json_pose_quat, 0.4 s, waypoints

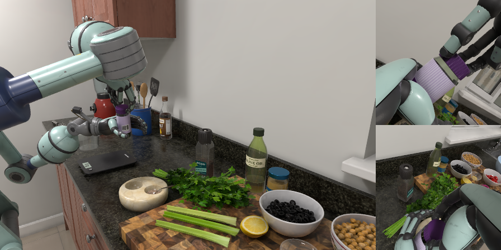R 474 -28 305, 15 24 -96, 52 -85 -13, 33, tips 15 23 124, 24 69 125, 6 72 125, -10 43 55. L 493 -67 228, 19 -96 -20, -95 -14 -27, 53, tips 15 -14 124, 21 -81 125, 4 -83 125, -12 -83 122. Camera 178 -847 486, 54 80 -28, 83 -56 -1
{"right": {"position": [0.474, -0.028, 0.305], "rotation": [0.095, -0.955, -0.259, -0.105], "gripper": 0.033, "thumb": [0.015, 0.023, 0.124], "index": [0.024, 0.069, 0.125], "middle": [0.006, 0.072, 0.125], "ring": [-0.010, 0.043, 0.055]}, "left": {"position": [0.493, -0.067, 0.228], "rotation": [0.330, 0.526, -0.568, 0.540], "gripper": 0.053, "thumb": [0.015, -0.014, 0.124], "index": [0.021, -0.081, 0.125], "middle": [0.004, -0.083, 0.125], "ring": [-0.012, -0.083, 0.122]}}

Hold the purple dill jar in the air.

{"right": {"position": [0.474, -0.027, 0.305], "gripper": 0.017, "thumb": [0.018, 0.054, 0.113], "index": [0.022, 0.052, 0.120], "middle": [0.006, 0.055, 0.119]}, "left": {"position": [0.492, -0.067, 0.228], "gripper": 0.055, "thumb": [0.015, -0.012, 0.124], "index": [0.021, -0.082, 0.125]}}
